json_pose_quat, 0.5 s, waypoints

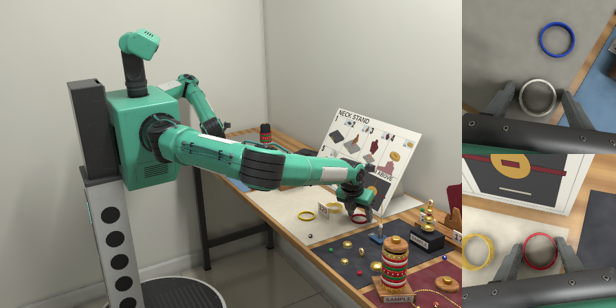R 616 -505 17, 39 16 -91, 38 -92 0, 55. L 451 174 17, 38 16 -91, 39 -92 -1, 74. Base. Camera -236 -1471 732, 36 86 -36, 91 -42 -7
{"right": {"position": [0.616, -0.505, 0.017], "rotation": [0.044, -0.958, -0.190, -0.210], "gripper": 0.055}, "left": {"position": [0.451, 0.174, 0.017], "rotation": [0.044, -0.958, -0.192, -0.207], "gripper": 0.074}, "base": [0.000, 0.000, 0.000]}

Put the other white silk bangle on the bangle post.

{"left": {"position": [0.453, 0.175, 0.035], "rotation": [0.043, -0.958, -0.192, -0.208], "gripper": 0.055}}
